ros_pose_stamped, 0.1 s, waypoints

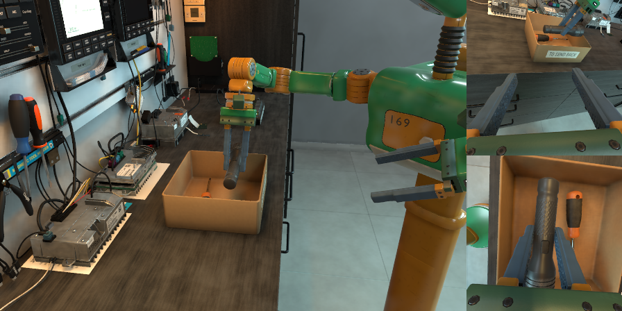R 416 -264 115, 25 20 -95, 71 -71 4, 28. L 338 65 204, 34 -83 -43, -79 -51 35, 80. Camera 876 368 519, -53 -73 -43, -81 59 -1
right_pose: {position: {x: 0.4164, y: -0.2638, z: 0.1151}, orientation: {x: -0.910, y: -0.381, z: -0.156, w: 0.042}}
right_gripper: {position: 0.0284}
left_pose: {position: {x: 0.3383, y: 0.0654, z: 0.2038}, orientation: {x: 0.783, y: -0.321, z: 0.375, w: 0.379}}
left_gripper: {position: 0.0800}

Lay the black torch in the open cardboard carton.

right_pose: {position: {x: 0.4153, y: -0.2645, z: 0.0605}, orientation: {x: -0.913, y: -0.372, z: -0.158, w: 0.044}}
right_gripper: {position: 0.0012}
left_pose: {position: {x: 0.3379, y: 0.0654, z: 0.2039}, orientation: {x: 0.782, y: -0.321, z: 0.376, w: 0.379}}
